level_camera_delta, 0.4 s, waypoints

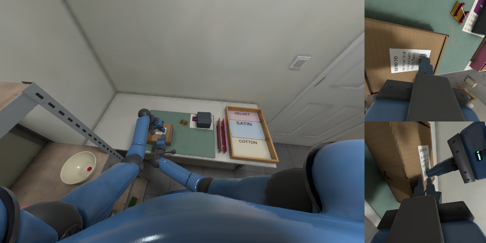R -135 794 421, 4 40 92, 1 -92 40, 11. L -142 794 478, 41 91 4, 91 -41 -9, 0. Base. Head -7 55. Camera 896, 0 82 58, 100 0 0

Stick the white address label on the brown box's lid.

R499506501498499500501 L506503500500500499503 B500500500 E500500
